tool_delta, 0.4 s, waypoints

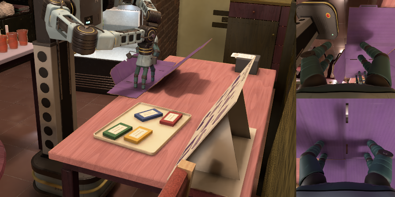R 3 571 1542, 0 100 0, 37 0 93, 101, tips 19 -58 131, 19 59 131, -19 58 131, -19 -58 131. L 13 556 1869, -12 94 -32, 93 0 -37, 66, tips 19 41 131, 19 -41 131, -19 -41 131, -19 41 131. Base. Camera 1366, 1 39 92, 100 -3 0

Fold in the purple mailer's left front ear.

R500500510500501500485t500504500i500499500m500502500r500505502 L466569511500500500501t500500500i500500500m500500500r500500500 B500500500
